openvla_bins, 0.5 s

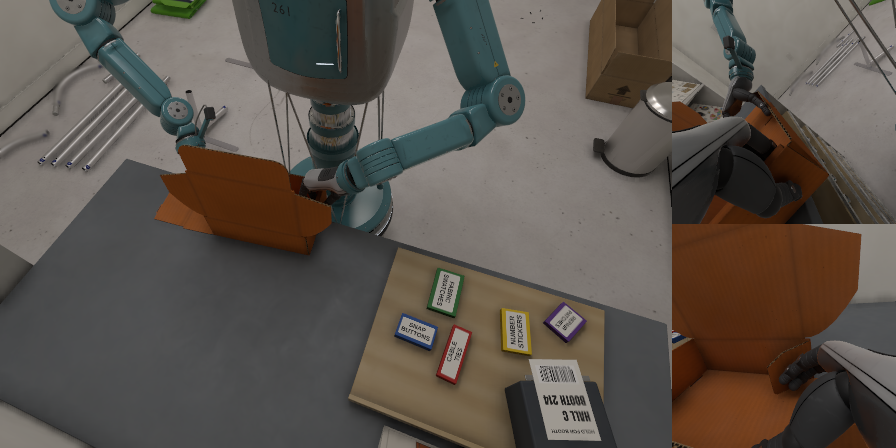R -230 -57 874, 75 51 41, -29 82 -49, 74, tips 15 1 124, 21 89 126, 4 92 126. L -34 -43 855, -8 55 83, 95 30 -11, 3, tips 15 -38 123, 20 -56 124, 3 -56 124. Base. Camera 1499, -3 -53 -85

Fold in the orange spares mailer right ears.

89 122 132 128 128 128 199 128 128 128 128 130 127 128 128 128 128 128 128 128 128 128 0 128 128 128 128 128 128 128 128 128 128 128 128
